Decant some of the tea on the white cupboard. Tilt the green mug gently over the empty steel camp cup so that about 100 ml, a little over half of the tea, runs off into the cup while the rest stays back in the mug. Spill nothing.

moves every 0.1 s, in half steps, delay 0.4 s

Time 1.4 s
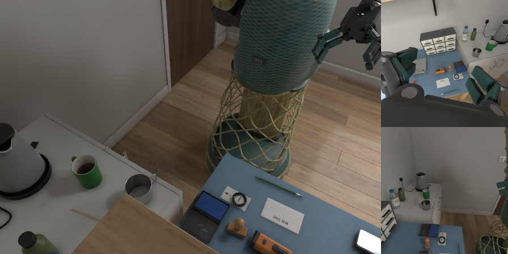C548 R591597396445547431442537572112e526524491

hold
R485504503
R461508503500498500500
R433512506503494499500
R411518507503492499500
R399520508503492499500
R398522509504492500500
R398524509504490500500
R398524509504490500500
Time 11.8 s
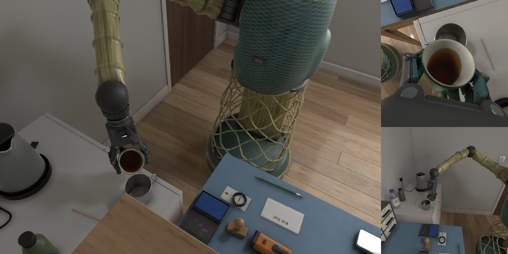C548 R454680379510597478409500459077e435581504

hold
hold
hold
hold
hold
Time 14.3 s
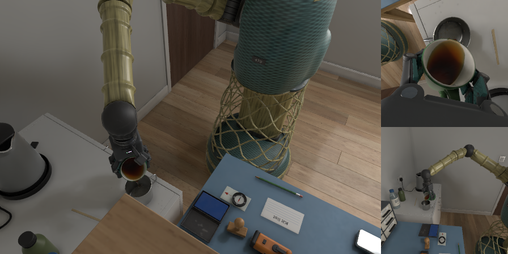C548 R455680376495599511409500459077e450578483

R503498499509500505500
R503498499507500504500
R500496500507500504500
R501498498507500504500
R503498499507500504500
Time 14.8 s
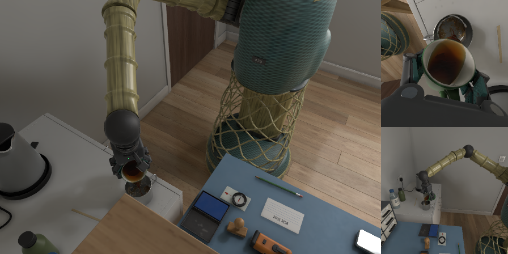C548 R455681376491598520409500459077e454579477

R503496499507500504500
R500496500507500504500
R501498498505500503500
R503498499505500503500
hold
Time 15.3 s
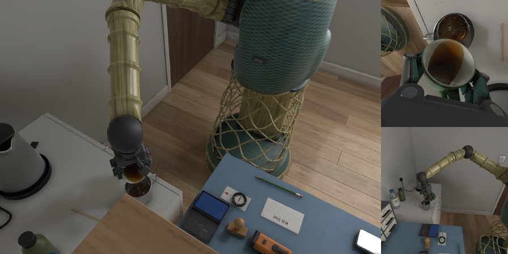C548 R455681376488596526409500459077e457579473

R500496500503500502500
R500496500
R501496498502500501500
R501496498502500501500
R502496501
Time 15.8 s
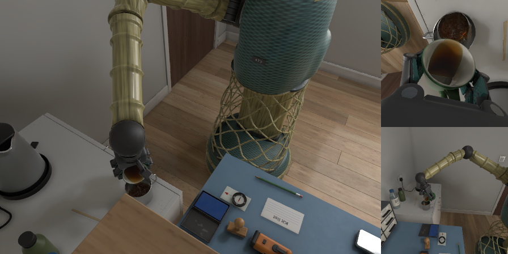C548 R455681375486594531409499459077e460580470

R501498503495500497500
R501498503487500495500
R498496503478500490500e468484544
R500494504473500487500
R500490504471500486500
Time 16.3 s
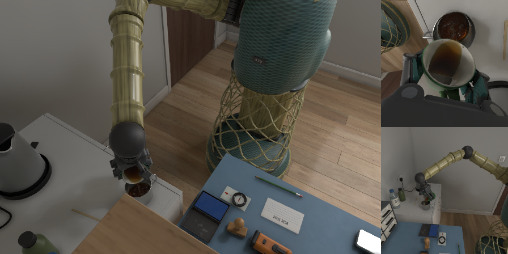C548 R456681375485594531409500459077e461580469

R500490504471500486500
R499492506471500486500
R498494508471500486500
R495494513471500486500
R494496515473500487500
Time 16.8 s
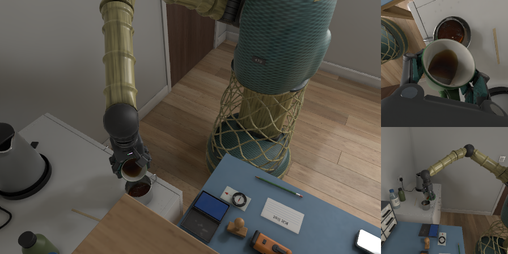C548 R455680376495599510409499459077e452577481

R495496513478500490500
R497498510483500493500
R499498506491500495500
hold
hold
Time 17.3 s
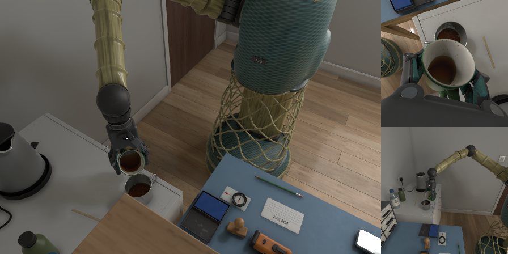C548 R454680379507598483409500460077e439579499

hold
hold
hold
hold
hold
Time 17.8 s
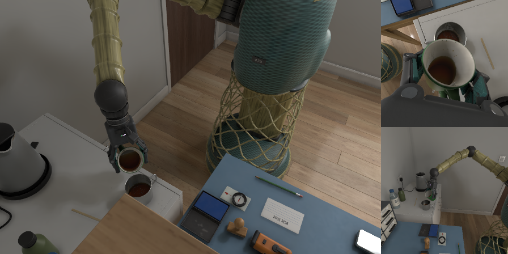C548 R453680380510597478409500460077e435581505

hold
hold
hold
R499496502495500497500
R498496503489500496500
